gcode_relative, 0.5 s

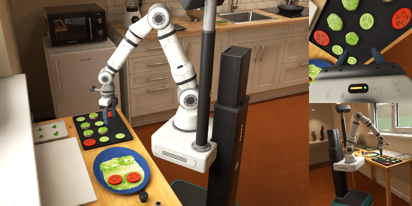R 401 196 76, -1 0 -100, 21 -98 0, 71. Base. Camera -535 1289 870, 47 -76 -45, -85 -52 -1

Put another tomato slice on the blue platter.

G91 G1 X73.5 Y-83.9 Z-1.4 A-0.2 B0.3 C-1.7 S71.2
